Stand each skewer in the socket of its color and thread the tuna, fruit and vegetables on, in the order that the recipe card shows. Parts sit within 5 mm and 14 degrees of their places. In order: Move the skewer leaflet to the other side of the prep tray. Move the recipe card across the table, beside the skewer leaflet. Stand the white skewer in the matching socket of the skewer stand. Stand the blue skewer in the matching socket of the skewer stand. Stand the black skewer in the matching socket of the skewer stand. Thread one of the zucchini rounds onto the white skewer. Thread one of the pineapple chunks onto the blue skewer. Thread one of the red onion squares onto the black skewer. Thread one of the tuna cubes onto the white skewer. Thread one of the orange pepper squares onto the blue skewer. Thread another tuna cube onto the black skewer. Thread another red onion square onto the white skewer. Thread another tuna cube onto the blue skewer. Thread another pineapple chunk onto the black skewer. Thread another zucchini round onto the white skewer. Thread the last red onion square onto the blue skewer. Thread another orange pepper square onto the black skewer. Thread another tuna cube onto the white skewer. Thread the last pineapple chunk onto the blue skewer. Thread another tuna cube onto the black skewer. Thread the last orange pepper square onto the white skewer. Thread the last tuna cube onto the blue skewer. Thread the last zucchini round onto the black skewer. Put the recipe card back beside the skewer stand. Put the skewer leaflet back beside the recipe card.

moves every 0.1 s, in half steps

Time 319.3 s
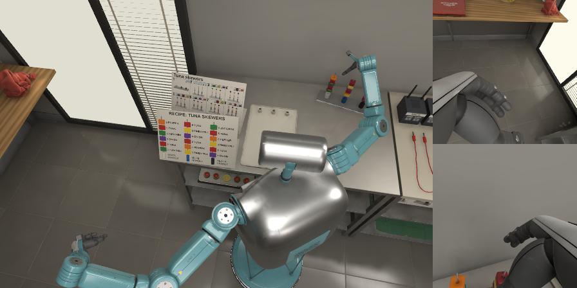C558 R660785529474589537582500558096t515489623i521601626m504604625e657779433 L376776320541567561590458486036t515479625i521428626m504428625e442767277

R479500494498492502500t500517501i500490500m500488500
R453500488496484503500m500488500
R426500483497476505500t500511500i500495498m500488500
R405500479497470505500t500512500i500494499m500488500
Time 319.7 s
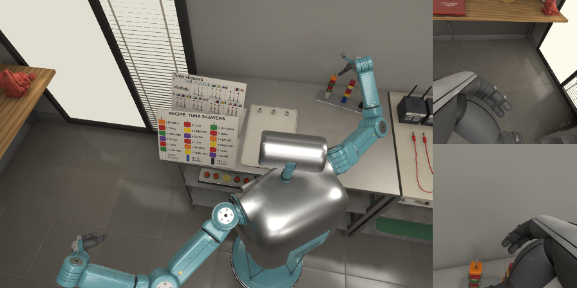C558 R648785526467589532573503568067t515507624i521591625m504587625e657781433 L376776320541567561590458486036t515479625i521428626m504428625e442767277

R396500478495466507500t500512500i500489500m500488500
R394500477493464507500t500504500i500488500m500495500
R394500477493464507500t500503500i500490500m500495500
R394500477495466507500t500502500i500495500
